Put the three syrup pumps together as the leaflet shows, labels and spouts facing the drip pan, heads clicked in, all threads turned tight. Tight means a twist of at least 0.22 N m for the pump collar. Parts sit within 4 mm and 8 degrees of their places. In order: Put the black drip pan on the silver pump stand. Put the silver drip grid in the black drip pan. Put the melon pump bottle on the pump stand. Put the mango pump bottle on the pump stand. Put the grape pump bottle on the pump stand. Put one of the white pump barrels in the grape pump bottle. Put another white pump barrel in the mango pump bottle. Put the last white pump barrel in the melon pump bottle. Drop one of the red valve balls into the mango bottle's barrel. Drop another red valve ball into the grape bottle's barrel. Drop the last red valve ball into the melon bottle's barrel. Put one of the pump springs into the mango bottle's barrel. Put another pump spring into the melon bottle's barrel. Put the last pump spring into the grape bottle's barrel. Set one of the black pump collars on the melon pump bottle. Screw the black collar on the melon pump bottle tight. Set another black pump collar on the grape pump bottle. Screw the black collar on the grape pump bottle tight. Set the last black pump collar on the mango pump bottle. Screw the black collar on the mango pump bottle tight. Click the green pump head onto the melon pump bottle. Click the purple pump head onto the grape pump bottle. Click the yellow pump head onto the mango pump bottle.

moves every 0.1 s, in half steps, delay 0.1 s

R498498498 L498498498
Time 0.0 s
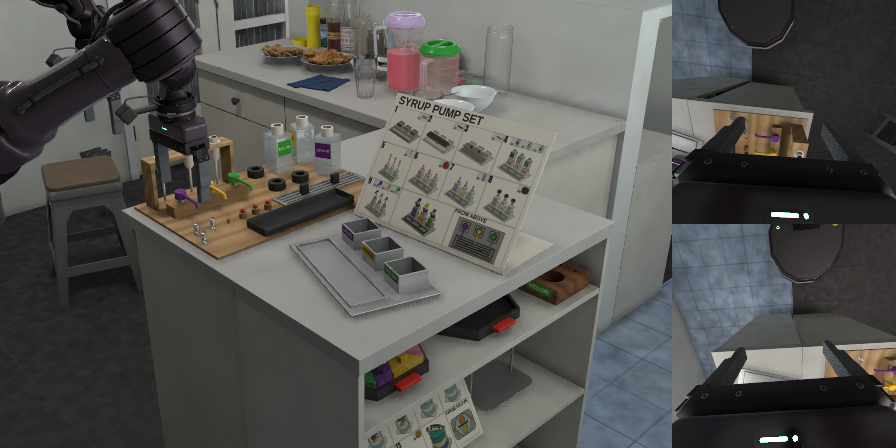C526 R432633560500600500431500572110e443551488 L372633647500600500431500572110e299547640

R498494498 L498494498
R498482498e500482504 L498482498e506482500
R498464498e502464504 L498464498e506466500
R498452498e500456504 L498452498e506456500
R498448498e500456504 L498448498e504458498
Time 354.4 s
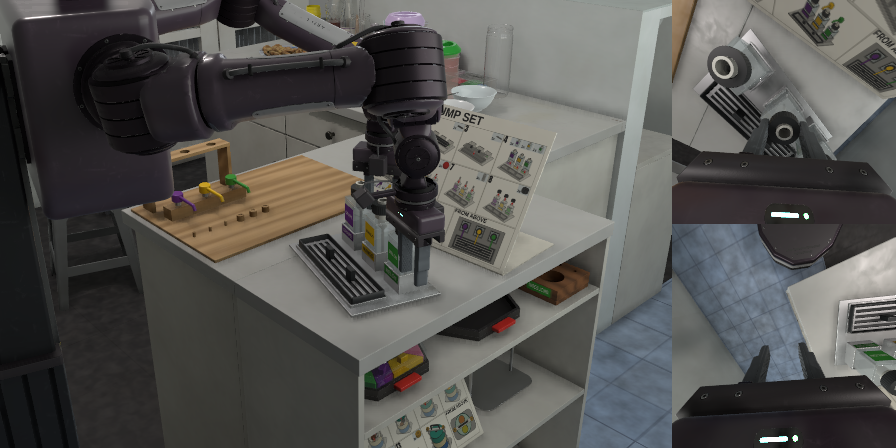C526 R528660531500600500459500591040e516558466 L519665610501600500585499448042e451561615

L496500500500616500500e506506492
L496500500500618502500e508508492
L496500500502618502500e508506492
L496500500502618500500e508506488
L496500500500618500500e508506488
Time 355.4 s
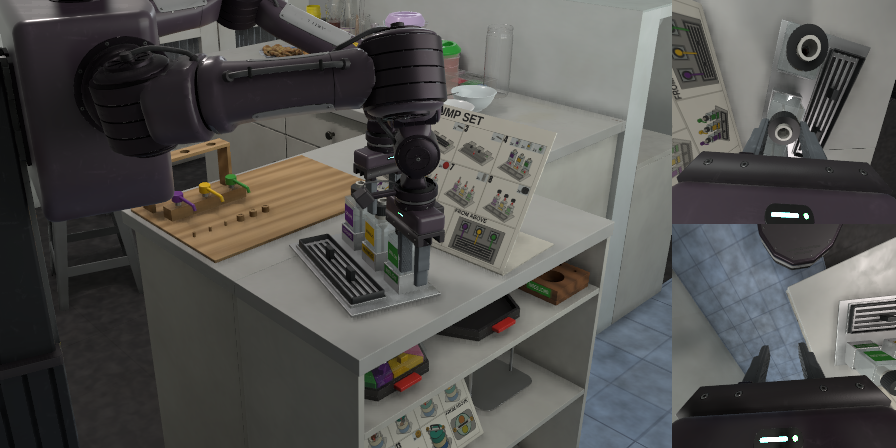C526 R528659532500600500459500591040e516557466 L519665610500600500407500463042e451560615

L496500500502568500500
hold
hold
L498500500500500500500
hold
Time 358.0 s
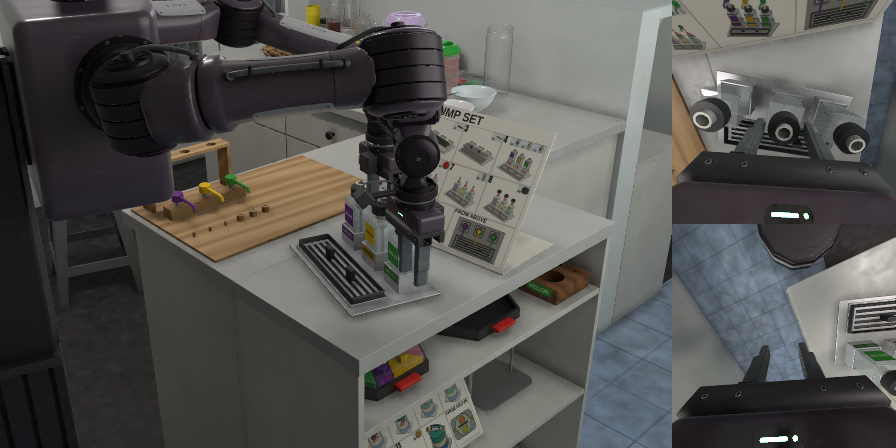C526 R528659532500600500459500591040e516557466 L519665610500600500568500427056e449570618

L496500500500388500500e508502492
L498496498500388500500e506500490
L496498498500388500500e508504492
L496500500502388500500e506504490
L496500500502390500500e506502490
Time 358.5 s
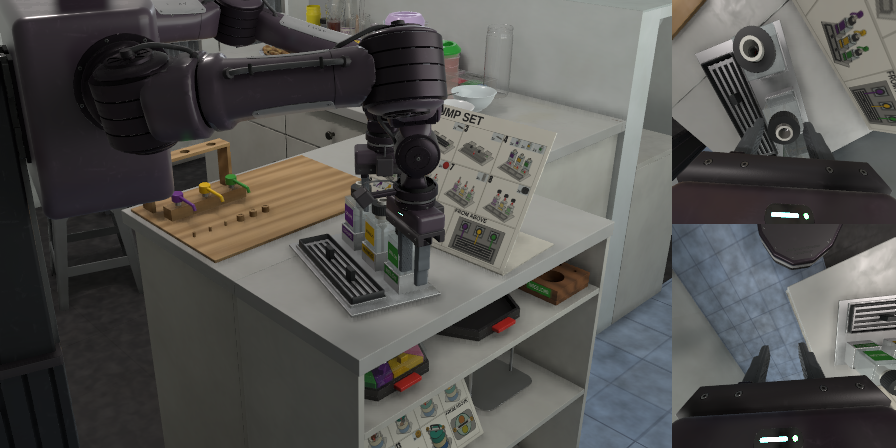C526 R528660532500600500459500591040e516557466 L519665610500600500597500524056e449570618

L498496498500390500500e508502490
L496498498500388500500e506504490
L496498500500388500500e506506492
L496500500500388500500e506504490
L496498500500388500500e506506492
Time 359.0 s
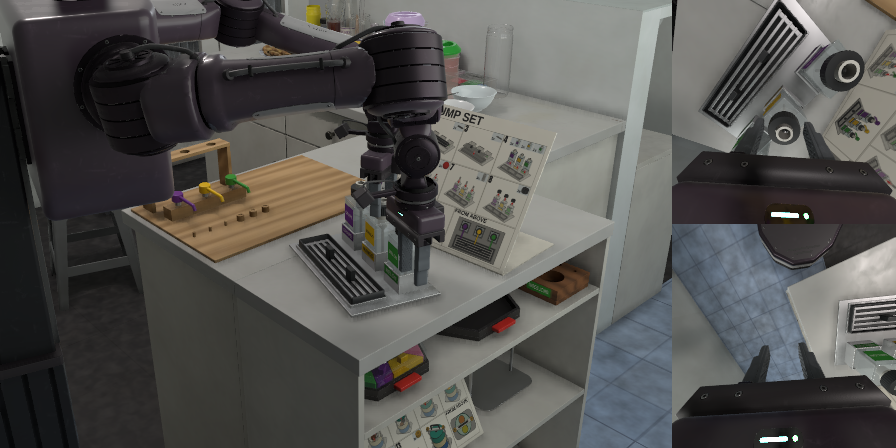C526 R528660531500600500459500591040e516557466 L519665610500600500527500596056e449570617

L498498498500390498500e506504494
L496500498500390500500
L496498500500396500500e506514492
L496500500500434500500
L496498500
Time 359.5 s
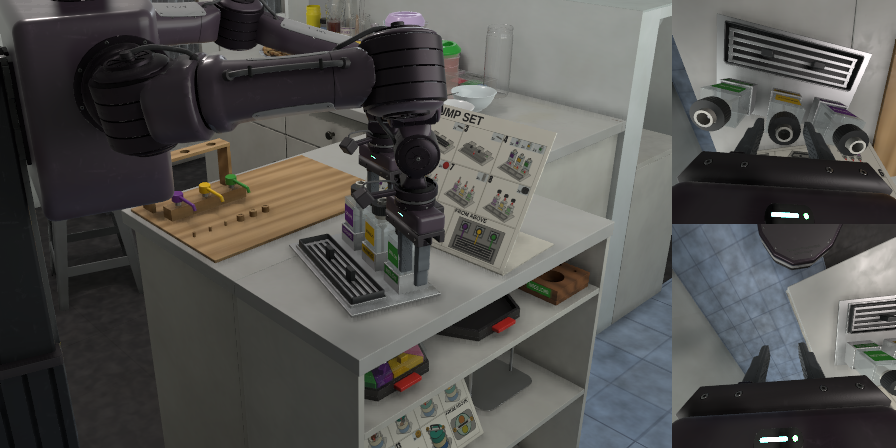C526 R528659532500600500459500591040e516557466 L519665610499600500434500576056e449572617

hold
L496498500500500500500
hold
L496498498500500500460
L498498498500500500460
L498498498500500498460
hold
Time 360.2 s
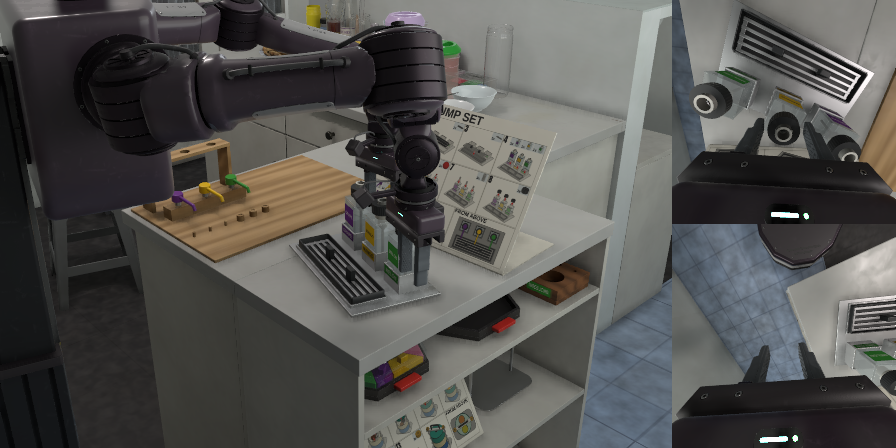C526 R528659532500600500459500591040e516557466 L519665610499600500431500573056e449572618

L496498500
L496498500500500500460
L496498500500508500490
L496498500500546500490
L496498500500588500490
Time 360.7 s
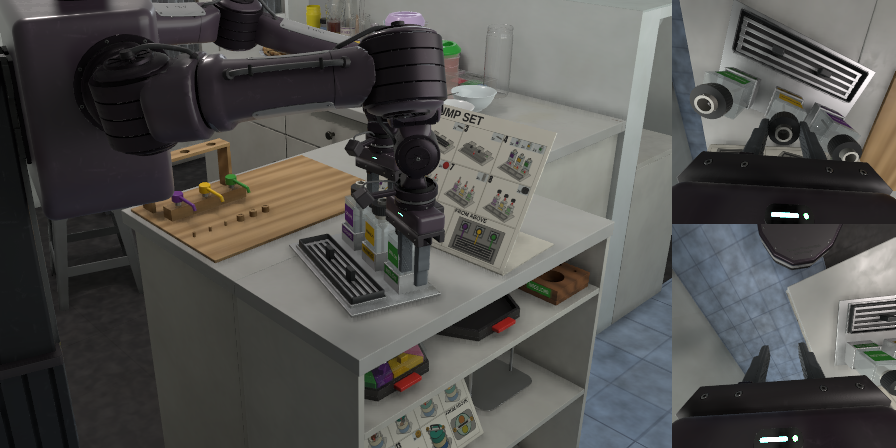C526 R528659532500600500459500591040e516557466 L519665610500600500437500577042e449572618

L496498500502608500500
L496498500502610500500e514474486
L498498500502610500500
L498498500502612500500
L496498500502612500500
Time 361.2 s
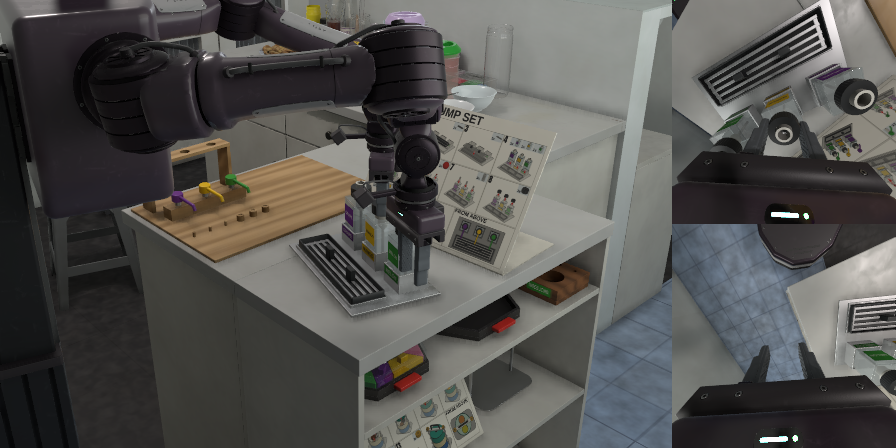C526 R528659532500600500459500591040e516557466 L519665610500600500532500595042e450565616

L496498500500610500500
L496498500500610500500
L496498500502612500500e508494488
L496498500502610500500e506508490
L496498500500610500500
